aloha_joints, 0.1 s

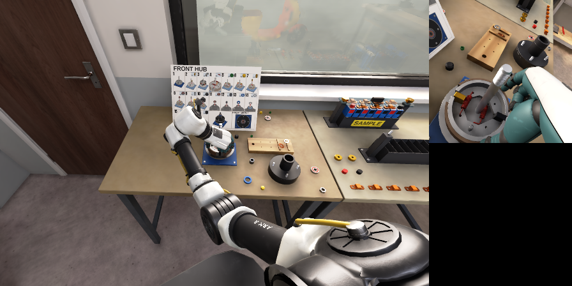R joints 34 -6 70 -46 -109 114, 519 -299 81, 21 -11 -97, -48 -88 0, 58, tips 15 -3 124, 15 95 125, 6 44 74, -10 40 66, -22 39 59. Torso joints 400. Base. Head -27 46. Camera 69 -39 653, 61 -31 -73, -45 -89 0
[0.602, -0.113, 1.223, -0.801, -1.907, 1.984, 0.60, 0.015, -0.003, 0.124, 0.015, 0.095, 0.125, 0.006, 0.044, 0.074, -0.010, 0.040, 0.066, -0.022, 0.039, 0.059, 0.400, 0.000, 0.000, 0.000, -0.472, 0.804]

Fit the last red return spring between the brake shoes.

[0.563, -0.121, 1.279, -0.835, -1.834, 2.009, 0.52, 0.015, 0.002, 0.125, 0.015, 0.092, 0.126, 0.006, 0.044, 0.074, -0.010, 0.040, 0.066, -0.021, 0.039, 0.059, 0.400, 0.000, 0.000, 0.000, -0.472, 0.804]
